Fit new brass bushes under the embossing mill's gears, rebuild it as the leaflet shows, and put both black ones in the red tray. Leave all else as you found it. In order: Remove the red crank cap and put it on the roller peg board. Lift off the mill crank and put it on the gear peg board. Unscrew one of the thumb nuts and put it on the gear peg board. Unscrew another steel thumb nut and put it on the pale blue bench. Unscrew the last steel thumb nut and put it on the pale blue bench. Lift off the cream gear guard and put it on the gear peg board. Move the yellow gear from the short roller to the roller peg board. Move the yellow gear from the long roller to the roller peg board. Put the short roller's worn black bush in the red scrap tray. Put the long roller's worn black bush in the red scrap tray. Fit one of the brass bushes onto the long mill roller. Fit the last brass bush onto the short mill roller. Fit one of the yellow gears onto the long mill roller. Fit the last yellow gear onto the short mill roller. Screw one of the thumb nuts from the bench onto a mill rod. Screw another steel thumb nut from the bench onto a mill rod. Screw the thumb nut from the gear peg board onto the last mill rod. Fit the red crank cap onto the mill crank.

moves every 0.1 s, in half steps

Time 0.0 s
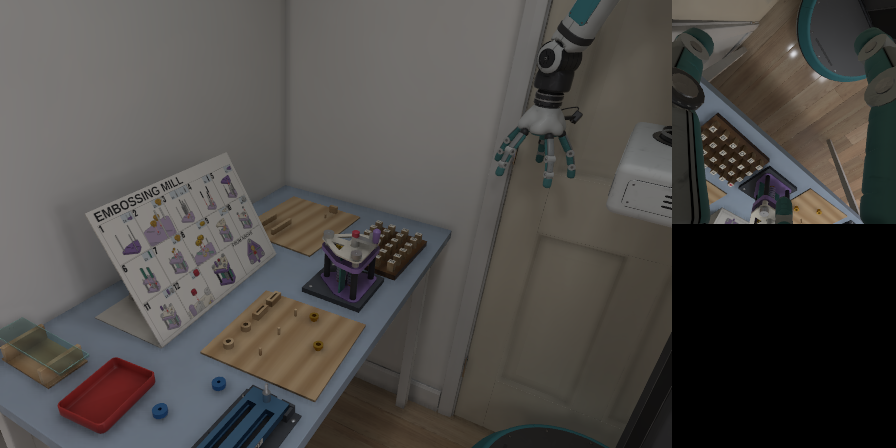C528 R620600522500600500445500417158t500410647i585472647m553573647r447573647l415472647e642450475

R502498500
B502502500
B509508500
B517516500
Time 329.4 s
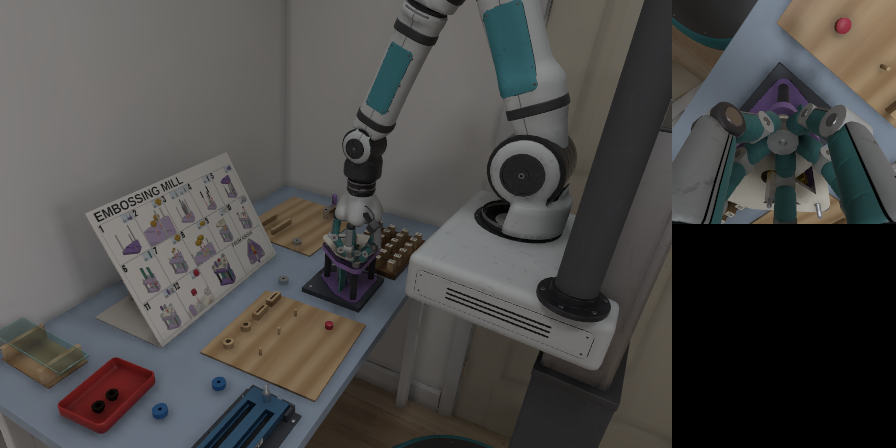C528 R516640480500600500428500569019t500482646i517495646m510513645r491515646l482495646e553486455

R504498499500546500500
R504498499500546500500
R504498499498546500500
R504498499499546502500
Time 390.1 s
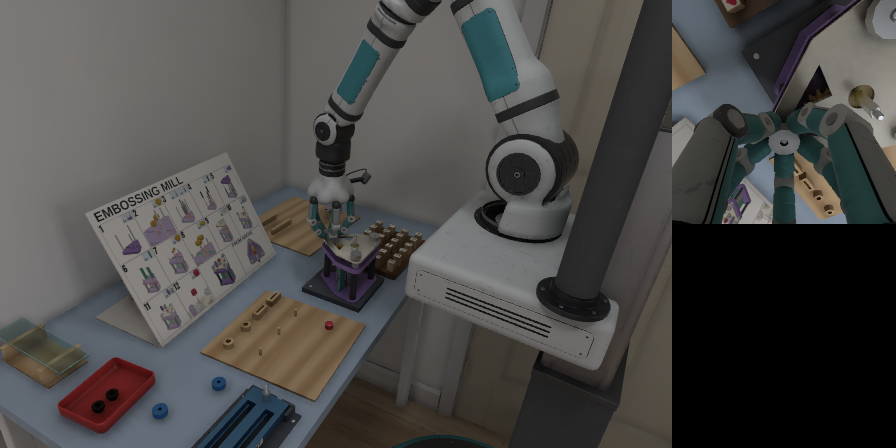C528 R500639503500600500456500410020t500482647i517494646m511515646r489515646l483495646e545493465

R502498500500604500500
R502498500500604500500
R502498500500606500500
R502498500500606500500
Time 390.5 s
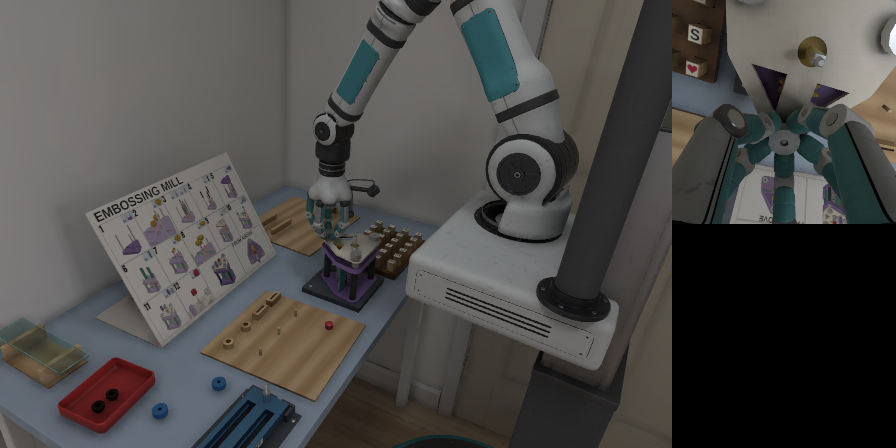C528 R500639503501600500405501469020t500482647i517494646m511515646r489515646l483495646e545493465

R502498500500606500500
R502498500500606500500
R502498500500604500500m492487492l514503493
R502498500500604502500
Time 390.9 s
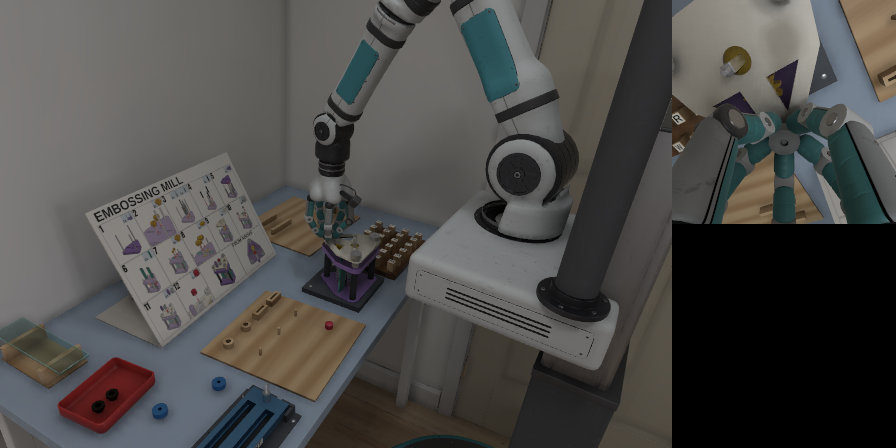C528 R500639502501600500411501546020t500482647i517494646m511515646r489515646l483495646e545493465

R502498500500606502500
R502498500500606500500
R502498501500604500500
R502498501500604500500
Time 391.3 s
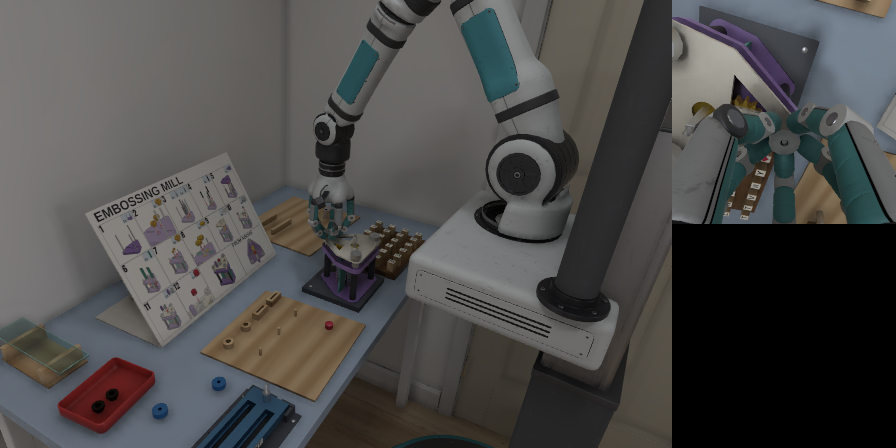C528 R500639502500600500471500596020t500482647i517494646m511515646r489515646l483495646e545493465

R502498500500606500500
R502498500500606500500
R502498501500606500500
R502498501500606500500
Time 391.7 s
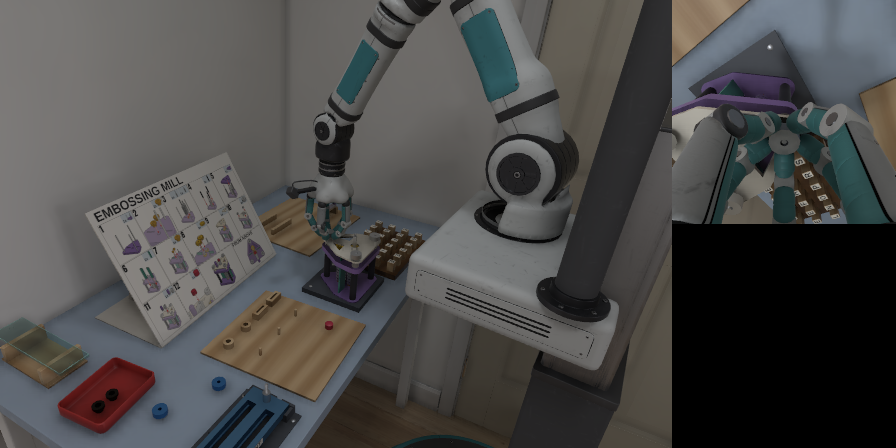C528 R500640502500600499540500592020t500482647i517494646m511515646r489515646l483495646e545493466

R502498500500604500500
R504498499500604500500
R504498499502606500500
R504498499502606500500
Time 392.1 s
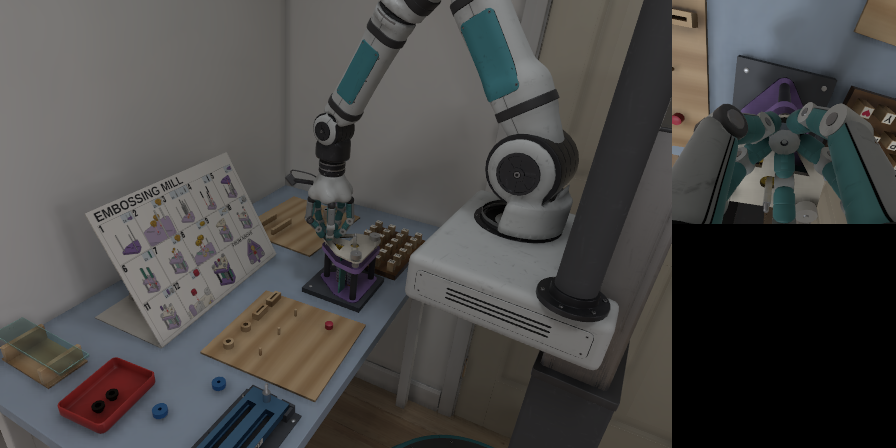C528 R500640502500600500596500526020t500482647i517494646m511515646r489515646l483495646e545493466

R504498499500604500500
R504498499500600500500t500509496i490504495m494491495r505491495l510502495
R504498499500582500500t500503499i497501499m498497499r502497499l503501499
R502498500500554500500t500499500i501500500m500501500r500501500l499500500
